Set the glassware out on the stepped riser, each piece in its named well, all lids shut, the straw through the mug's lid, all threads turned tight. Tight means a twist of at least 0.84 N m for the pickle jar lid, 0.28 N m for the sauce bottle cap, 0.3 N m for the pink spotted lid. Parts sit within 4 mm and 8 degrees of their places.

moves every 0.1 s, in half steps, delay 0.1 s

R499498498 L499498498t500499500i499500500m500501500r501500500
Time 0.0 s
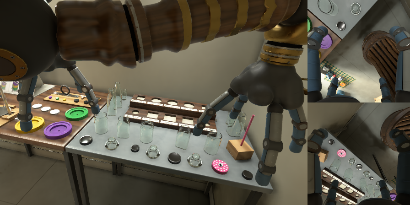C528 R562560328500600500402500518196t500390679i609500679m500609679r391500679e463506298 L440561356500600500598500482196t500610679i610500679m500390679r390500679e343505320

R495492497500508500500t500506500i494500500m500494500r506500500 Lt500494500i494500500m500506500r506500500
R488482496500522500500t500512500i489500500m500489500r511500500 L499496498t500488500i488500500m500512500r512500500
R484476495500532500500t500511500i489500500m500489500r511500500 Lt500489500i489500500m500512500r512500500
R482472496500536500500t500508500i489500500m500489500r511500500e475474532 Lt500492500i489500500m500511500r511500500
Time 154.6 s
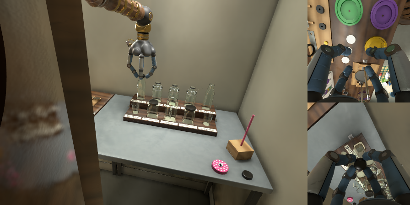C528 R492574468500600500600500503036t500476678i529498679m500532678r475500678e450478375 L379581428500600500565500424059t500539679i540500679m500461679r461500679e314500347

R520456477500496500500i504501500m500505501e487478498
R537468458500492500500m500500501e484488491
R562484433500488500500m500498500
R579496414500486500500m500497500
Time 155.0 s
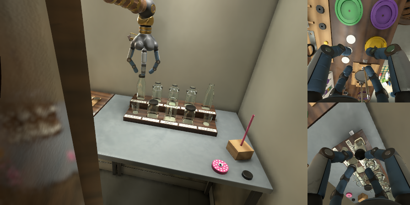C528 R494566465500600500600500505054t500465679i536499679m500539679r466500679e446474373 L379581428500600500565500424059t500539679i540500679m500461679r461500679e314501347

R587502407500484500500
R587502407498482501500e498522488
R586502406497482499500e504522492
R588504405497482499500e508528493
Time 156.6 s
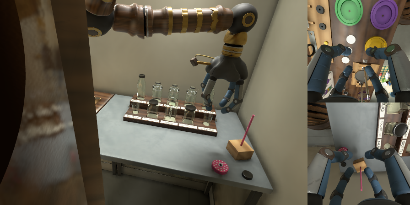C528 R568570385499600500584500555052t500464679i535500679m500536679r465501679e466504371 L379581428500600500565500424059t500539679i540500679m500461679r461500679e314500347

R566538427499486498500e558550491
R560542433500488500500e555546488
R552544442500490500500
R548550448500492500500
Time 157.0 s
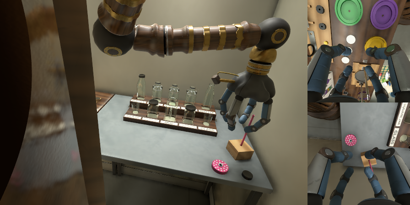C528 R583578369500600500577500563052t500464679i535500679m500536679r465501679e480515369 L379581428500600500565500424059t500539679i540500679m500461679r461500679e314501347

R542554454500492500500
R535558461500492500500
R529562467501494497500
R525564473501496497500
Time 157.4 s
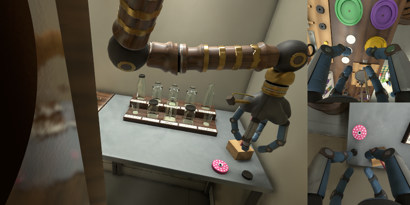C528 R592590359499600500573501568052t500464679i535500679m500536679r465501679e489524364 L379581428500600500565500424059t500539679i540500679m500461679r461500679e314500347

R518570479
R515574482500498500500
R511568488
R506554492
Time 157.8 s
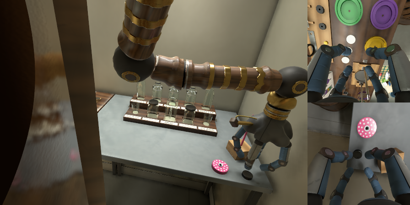C528 R596606355499600500571501570052t500464679i535500679m500536679r465501679e493529359 L379581428500600500565500424059t500539679i540500679m500461679r461500679e314500347

R501530497
hold
R501500497
R501500497
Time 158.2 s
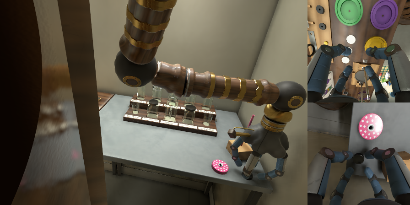C528 R596613354499600500571500570052t500464679i535500679m500536679r465501679e494530357 L379581428500600500565500424059t500539679i540500679m500461679r461500679e314500347

R501502497t500503500i498500500m500497500r503499500
R501514497t500505500i496500500m500495500r505499500
R501526497t500505500i496500500m500495500r505500500e503500501
R501526497t500505500i496500500m500494500r506500500
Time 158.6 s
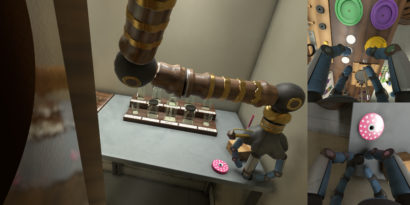C528 R596615354500600500571500570045t500468679i533500679m500533679r468500679e494531357 L379581428500600500565500424059t500539679i540500679m500461679r461500679e314500347

R501518497t500505500i496500500m500494500r506500500
Rt500505500i496500500m500494500r506500500
Rt500505500i495500500m500494500r506500500
R500502500t500505500i495500500m500494500r506500500
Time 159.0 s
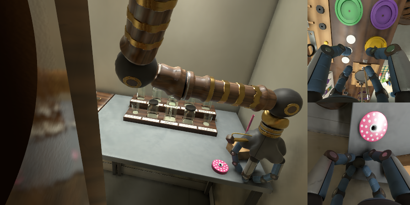C528 R596618353500600500571500570033t500474679i529500679m500526679r474500679e494531357 L379581428500600500565500424059t500539679i540500679m500461679r461500679e314500347

Rt500499500i495500500m500499499r501500499
Rt500503498i497500498m500494497r505500497
Rt500507497i493500496m500490495r510500495
Rt500508496i492501495m500489495r511500495
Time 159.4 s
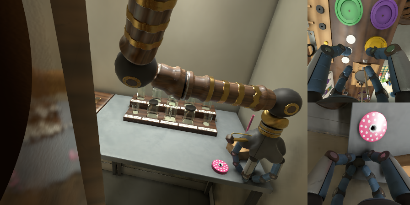C528 R596618354500600500571500570031t500474679i527499679m500525679r476500679e494531357 L379581428500600500565500424059t500539679i540500679m500461679r461500679e314500347

R501500497t500507497
R501484497
R502464499500498500500i492500496m501490495
R501432502
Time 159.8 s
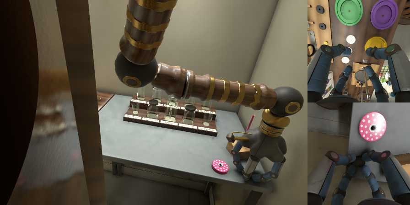C528 R596617354500600500571500570030t500476679i526500678m500525679r477500679e494531357 L379581428500600500565500424059t500539679i540500679m500461679r461500679e314501347

R499408504500498500500
R499400511501496502500
R499402517503492501500e501484523
R499410523502490499500
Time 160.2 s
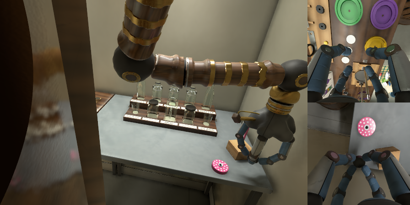C528 R596596356500600500569500572030t500475679i526500678m500525679r477500679e492528360 L379581428500600500565500424059t500539679i540500679m500461679r461500679e314500347

R499418528502488499500
R496426533503486501500e503480527
R496432537503484501500e501454552
R494440546504482501500e496434569
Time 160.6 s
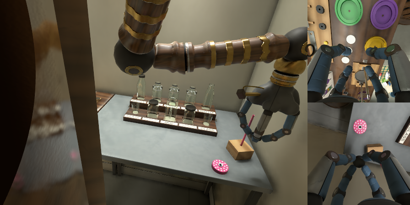C528 R595579362501600502562498579030t500475679i526500678m500525679r477500679e492525364 L379581428500600500565500424059t500539679i540500679m500461679r461500679e314501347

R494446553504480499500e492424570
R494452559504476499500e487432557
R492458564504474499500e487458530
R491468568505472496500e484482510
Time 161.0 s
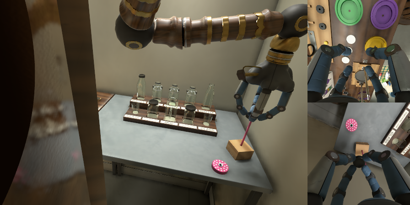C528 R593567375501600506548495588030t500475679i526500678m500525679r477500679e491510378 L379581428500600500565500424059t500539679i540500679m500461679r461500679e314500347

R492476570505470496500e486492503
R492482577505468496500e487496500
R488490584507466496500e489496497
R487498593507464496500e488498496
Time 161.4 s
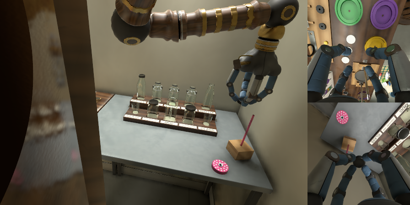C528 R591562392502600509526491596030t500475679i526500678m500525679r477500679e488508379 L379581428500600500566500424059t500539679i540500679m500461679r461500679e314501346

R488502601509460495500e492502496
R486504608508456493500e497504497
R485506613510454492500e499504498
R484506615509454490500e504502501
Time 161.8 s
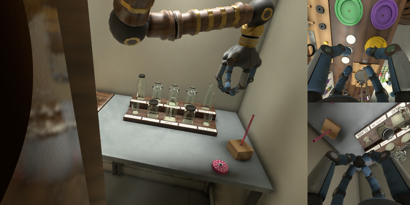C528 R587563415503599514494486599030t500475679i526500678m500525679r477500679e486508379 L379581428500600500565500424059t500539679i540500679m500461679r461500679e314501346

R486506615509456490500e509502503
R486506610509456490500e514500504
R488508601509460490500e516500505
R491516573508472491500e513502502
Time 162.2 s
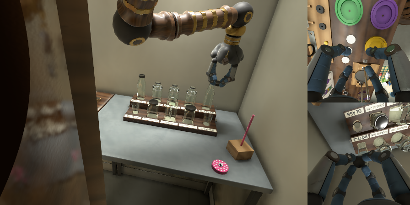C528 R584564440503598520461483590030t500475679i526500678m500525679r477500679e489508379 L379581428500600500565500424059t500539679i540500679m500461679r461500679e314501346

R495522542507482496500
R499514517
hold
R501500497502500499500
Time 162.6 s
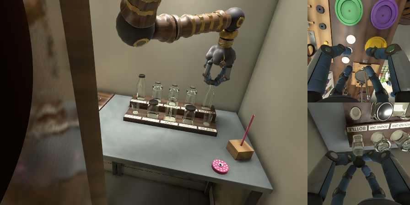C528 R583568449504597523450482585030t500475679i526500678m500525679r477500679e491508379 L379581428500600500565500424059t500539679i540500679m500461679r461500679e314500346

hold
hold
R503506497
R506512498
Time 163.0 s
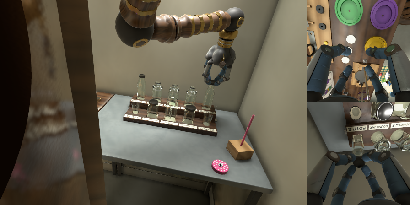C528 R582568449504597524450481585030t500475679i526500678m500525679r477500679e491509379 L379581428500600500565500424059t500539679i540500679m500461679r461500679e314500346

hold
R503502501t500507496i492499497m501491496r509500496
R501498504
R503500503498500501500
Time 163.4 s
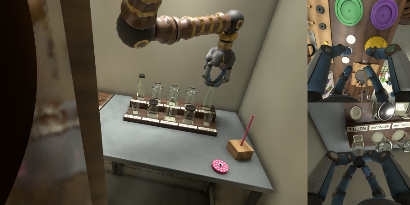C528 R583570450504597524450481585030t500475679i527499678m500525679r477500679e491509379 L379581428500600500565500424059t500539679i540500679m500461679r461500679e314500346

R504502505486500503500
R503504508474500504500
R504502507470500506500
R504502505472500505500
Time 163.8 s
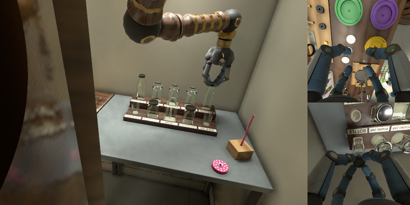C528 R583571451502599511450492586030t500475678i527499679m501525679r477500679e496507382 L379581428500600500565500424059t500539679i540500679m500461679r461500679e314500346

R502502499482500504500i491501496m499491496r508499496e529476524
R501502496
R501502496
R503506495
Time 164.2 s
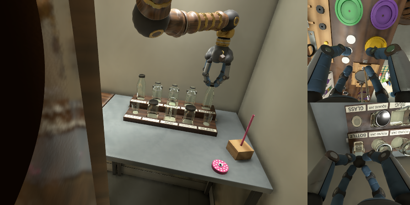C528 R583571451500600500450500587030t500476678i527499679m500525679r477500679e501502387 L379581428500600500565500424059t500539679i540500679m500461679r461500679e314501346

hold
hold
hold
R501506497i493501497m501492497r507500497
R499508498t500505498i494501498m501493497r506500498
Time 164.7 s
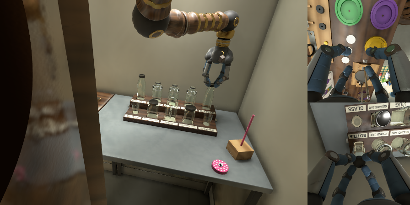C528 R583572451500600500450500587030t500476678i526499678m500525679r477500679e501503386 L379581428500600500565500424059t500539679i540500679m500461679r461500679e314501346

R499512496t500504498i496501498m501494497r504500498
R499514496t500503499m501495498
Ri497500499r504500498
R501510497m501495498
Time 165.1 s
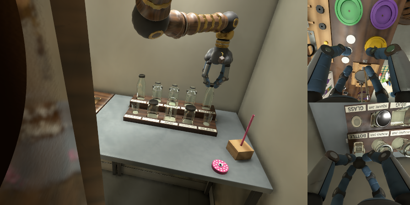C528 R583573451500600500450500587030t500476678i526500678m500526679r476500679e501503386 L379581428500600500565500424059t500539679i540500679m500461679r461500679e314501346

Rt500502499i498500499r503500499
Ri498500499
R499506498500506500500t500503499i496500499m500494498r505500499
R499506498500530500500t500507497i491500496m500488495r511499495
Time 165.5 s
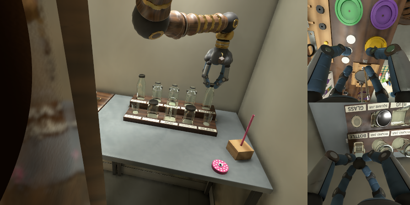C528 R583573451500600500451500587030t500475678i526500678m500525679r476500679e501503386 L379581428500600500565500424059t500539679i540500679m500461679r461500679e314501346

R499506496498560501500t500512494i484501492m500481491r518499491
R499506496498582501500t500515493i481502490m500479489r521499489e495472516
R499506498501594502500
R497506499501598502500t500514493
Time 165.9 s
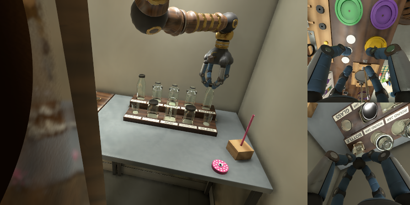C528 R583574451500600500497500600028t500476678i526499678m501524679r477501678e500500388 L379581428500600500565500424059t500539679i540500679m500461679r461500679e314500346

R499506496500598500500e492472515
R497506499500598500500
R497506499500600500500
R499506498500600500500e499472515
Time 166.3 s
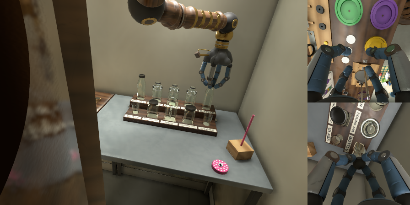C528 R583574451500600500565500576028t500476678i526499678m501524679r477501678e498494391 L379581428500600500565500424059t500539679i540500679m500461679r461500679e314500346

R499506498501598502500m498480490r520497490
R498506501501598502500
R500506500500596500500i481505491m496480490r519496490e502476512
R500506500500584500500i481507490m494480489r519495490
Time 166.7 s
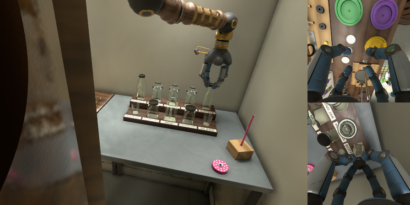C528 R582574451500600500599500513028t500477678i526496678m504524678r478502678e497488393 L379581428500600500565500424059t500539679i540500679m500461679r461500679e314500346

R498506501501566502500i481509490m491480489r519494490
R499506498501538502500
Ri483510492m487480490r520490490
R499504498500504500500
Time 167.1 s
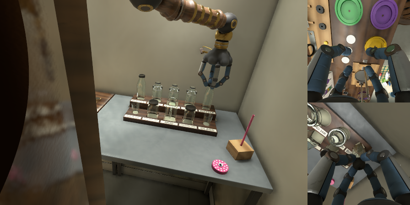C528 R582574451500600500597500475027t500477678i524496677m507523678r477505679e496485395 L379581428500600500565500424059t500539679i540500679m500461679r461500679e314500346

Ri484511492m485480490r520488489
Rt501514493i484512492m484480490r521487489
Rt500510494i488504494m493484492r516495491
R499504498501496502500t500504498i496502498m496495498r506497497
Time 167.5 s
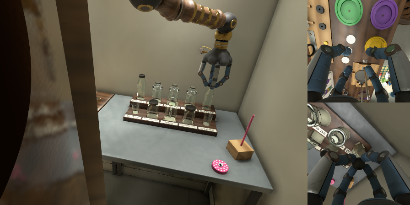C528 R582574451501600500597499475028t500476678i524498677m506524678r476504679e496485395 L379581428500600500565500424059t500539679i540500679m500461679r461500679e314500346

R499504498501492502500t500499500i500498500m501500500r500501500
Rt500499500i501499500m500501500r499500500
Rt500498500i502499500m500502500r499500500
Rt500498500i502499500m499502500r498499500
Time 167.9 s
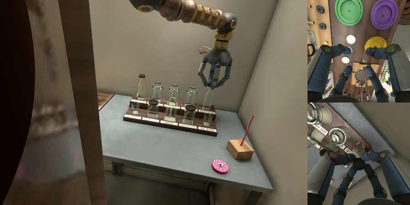C528 R582574451500600500598500479031t500475678i525497678m507526679r474505679e496485395 L379581428500600500565500424059t500539679i540500679m500461679r461500679e314500346

hold
Rt500502500i499504501m493500500r502495499
R501498497500502500500t500504500i497504501r502495499
R501500497500504500500m494499500
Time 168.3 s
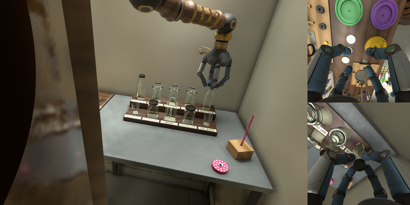C528 R582574451500600500598500479035t500474678i527497678m506528679r473504679e496486395 L379581428500600500565500424059t500539679i540500679m500461679r461500679e314500346

R501500497t500504500i496501500
Rt500504501i500501500
R501500497500492500500t500499500i498501499m499497499r502500499
R503500497500482500500t500502498i493500497m499491497r508500497e507500502
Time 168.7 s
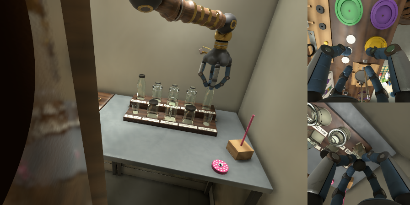C528 R582574451500600500598500478031t500478680i525500679m501529680r473500679e496485395 L379581428500600500566500424059t500539679i540500679m500461679r461500679e314500346

R503500497501474502500t500506496i488500495m499486494r512500495
R501498497501472502500t500506497i490499496m500489495r510501496
R501498497500476500500t500506497i491500495r510502495
R501498497502482499500t500507496i489501494m500489494r512502494
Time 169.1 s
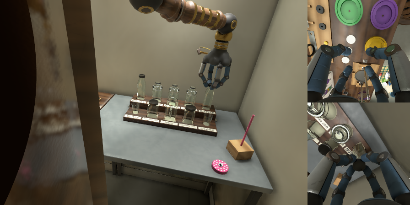C528 R582575451500600500600500497030t500478678i523499679m501527679r474500679e497486395 L379581428500600500565500424059t500539679i540500679m500461679r461500679e314500346

R501498497502490499500m500488494
hold
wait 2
Rt500503498i494500497m499494497r506500497
R501496497t500500501i499500500m500499500r501500500
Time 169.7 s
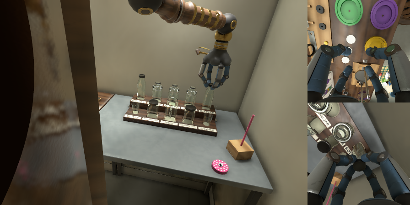C528 R582575451500600500600500503029t500479678i523499678m502527679r475500679e496487394 L379581428500600500565500424059t500539679i540500679m500461679r461500679e314500346

Rt500499500i501500500m500501500r499500500
R501496497t500499500i501500500m500502500r498500500
R503496497t500498499i502500499m500502499r498500499
R503492497t500497499i503500499m500502499r497500499
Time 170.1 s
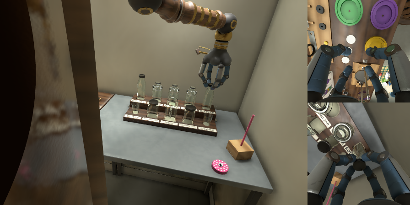C528 R582574451500600500600500503033t500477678i525499679m501529679r473500679e496487394 L379581428500600500565500424059t500539679i540500679m500461679r461500679e314500346

R502476493500498500500t500490500i509501500m499508500r492500500
R500460487500496500500t500485501i514501501m499513501r487500501
R499456477500494500500t500482501i517501500m499517500r483500500e487482504
R499464465498490501500t500486501i515500500r487500500
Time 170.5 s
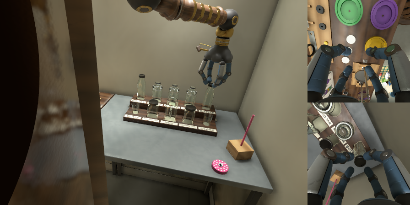C528 R582569450500600500600500504050t500467678i533500679m501537679r466500679e494485394 L379581428500600500565500424059t500539679i540500679m500461679r461500679e314500346

R496478451498484501500m499506500
R497496440500480500500t500496500
R495514428501478502500
R495528417498476501500e475536475
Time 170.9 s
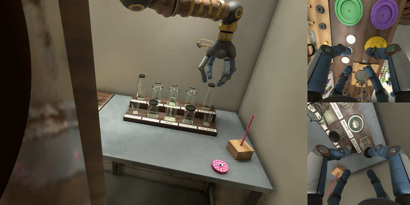C528 R581564441500600501599499515076t500453679i547500679m500548679r453500679e488486392 L379581428500600500565500424059t500539679i540500679m500461679r461500679e314500346

R494542407498472501500e475544468
R492552399498468501500e476556460
R493560399498468501500e478562453
R493564399500468500500e481562449
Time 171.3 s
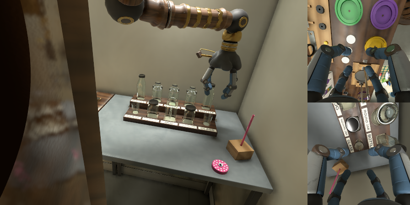C528 R579573421500600500593500536076t500452679i548500679m500548679r453500679e482496385 L379581428500600500565500424059t500539679i540500679m500461679r461500679e314500346

R493564399500468500500
R492564401498470501500
R492564401498470501500
R494566401499468503500e488556439
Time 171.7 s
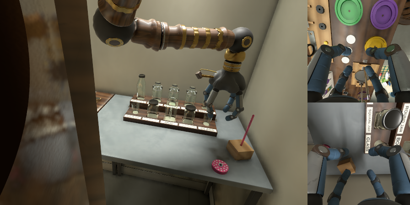C528 R577587400500600500582499558076t500452679i548500679m500548679r453500679e477510372 L379581428500600500565500424059t500539679i540500679m500461679r461500679e314500346

R493566399501468502500e490552438
R492564401500470500500
R493562403498470501500
R492558408499472503500
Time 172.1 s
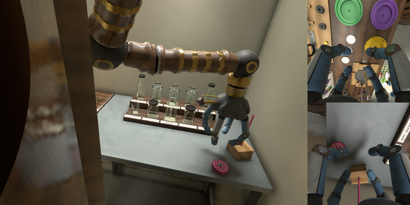C528 R575601378500600501566499576076t500452679i548500679m500548679r453500679e474522357 L379581428500600500565500424059t500539679i540500679m500461679r461500679e314501347

R494546426501478502500
R498532450500484500500
R500516475498492501500
R501506489
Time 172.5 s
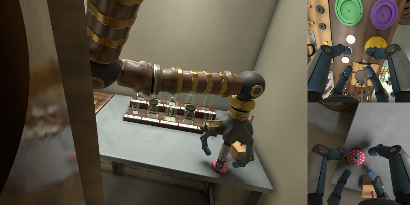C528 R574612362500600501551499586076t500452679i548500679m500548679r453500679e472529346 L379581428500600500565500424059t500539679i540500679m500461679r461500679e314501347

R501500497
R502500499500500500500
R502502499t500503500i498500500m500497500r502500500
R501516497t500505500i496500500m500494500r505500500
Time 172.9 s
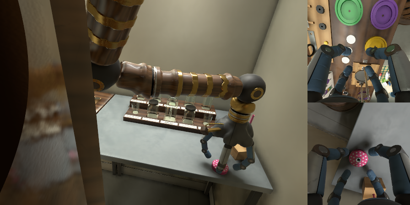C528 R574612361500600500550500586076t500452679i548500679m500548679r453500679e472530345 L379581428500600500565500424059t500539679i540500679m500461679r461500679e314501347

R501528497t500505500i496500500
R501528497t500505500i496500500m500494500r505500500
R502520499t500505500i496500500m500494500r505500500
R500512500t500505500i496500500m500494500r505500500
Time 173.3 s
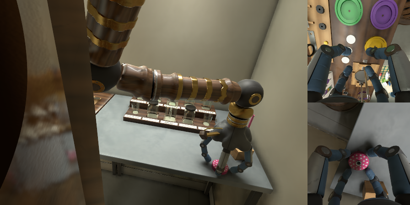C528 R574617361500600500550500586065t500458679i544500679m500542679r457500679e473530344 L379581428500600500565500424059t500539679i540500679m500461679r461500679e314501347

Rt500505500i496500500m500494500r505500500
Rt500505500i496500500m500495500r505500500
Rt500500499i496500500m501499500r501500500
Rt500499499i496500500
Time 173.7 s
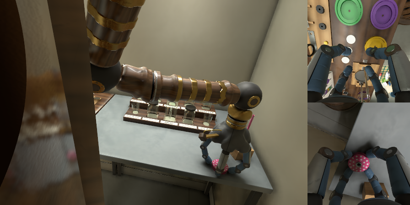C528 R574618362500600500550500586055t500463679i539500679m499538680r462500679e473531344 L379581428500600500565500424059t500539679i540500679m500461679r461500679e314501347

Ri495500500
Rt500503499i498500499m500495498r505500498
R501498497t500507498i494501497m500490496r509500497
R500484500t500508498i492501496m501489496r511500496
R497464505500496500500
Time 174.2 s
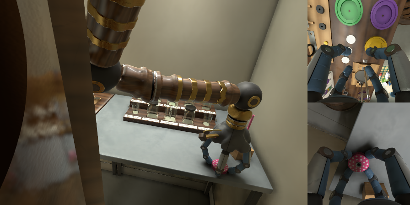C528 R574618362500600500550500586054t500463678i537500679m500537679r463500679e473531344 L379581428500600500565500424059t500539679i540500679m500461679r461500679e314501347

R484448527502486499500t500506498i492500497
R469440553504476499500
R456442576504468499500
R446448592506462500500
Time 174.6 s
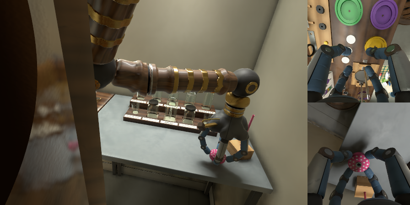C528 R570608368501600502542498591054t500464679i536500678m500536679r463500679e469528344 L379581428500600500565500424059t500539679i540500679m500461679r461500679e314501347

R444450597508458497500
R443450595508458497500
R444450597508458497500e482490496
R444452597508458497500
